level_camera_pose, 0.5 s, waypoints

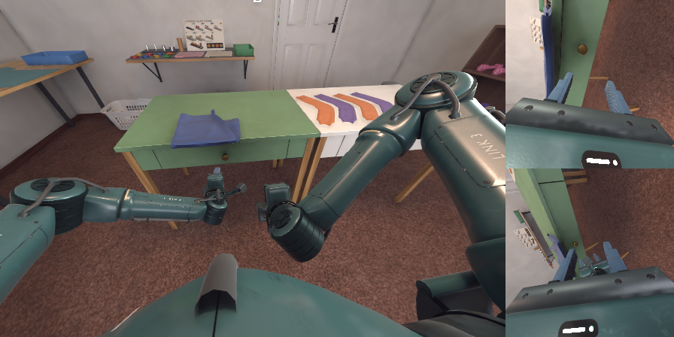R 44 377 283, -11 61 78, 9 79 -61, 50. L -132 472 449, -13 36 92, 5 93 -36, 60. Base. Head -9 43. Camera 551, 0 68 73, 100 0 0
R511594321489561578509579439050 L467618362487536592505593464060 B500500500 E500500

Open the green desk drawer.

L470625388487525596504597475061
